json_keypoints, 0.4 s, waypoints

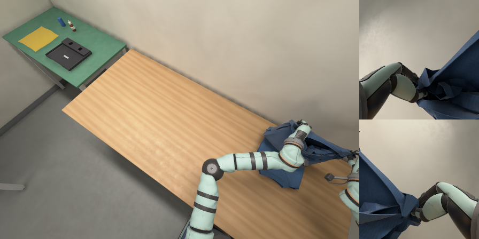R 743 -115 398, 77 -1 -64, 64 -1 77, 0, tips 12 30 104, 18 39 104, 3 41 106. L 747 102 399, 77 0 -64, -64 1 -77, 1, tips 13 -29 104, 18 -43 106, 3 -43 107. Base. Camera 218 400 1048, 36 23 -90, 55 -84 1
{"right": {"points": [651.4, -114.3, 475.5, 737.0, -114.9, 390.8, 749.8, -115.0, 406.2], "thumb": [12.2, 29.6, 104.2], "index": [17.9, 39.0, 104.4], "middle": [3.4, 40.7, 106.3]}, "left": {"points": [654.9, 102.1, 475.5, 740.1, 101.6, 390.4, 753.8, 101.4, 406.7], "thumb": [12.7, -28.7, 104.3], "index": [18.3, -42.7, 105.7], "middle": [2.7, -42.5, 107.1]}, "base": [0.0, 0.0, 0.000]}

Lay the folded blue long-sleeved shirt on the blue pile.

{"right": {"points": [651.7, -113.0, 475.5, 737.3, -113.8, 390.8, 750.1, -113.9, 406.2], "thumb": [18.1, 66.8, 82.8], "index": [13.8, 14.6, 88.8], "middle": [4.7, 25.1, 96.4]}, "left": {"points": [655.1, 103.6, 475.3, 740.8, 103.0, 390.8, 753.6, 102.9, 406.1], "thumb": [17.7, -66.7, 82.3], "index": [13.8, -14.8, 88.7], "middle": [4.8, -26.5, 96.5]}, "base": [12.7, -39.1, 0.000]}
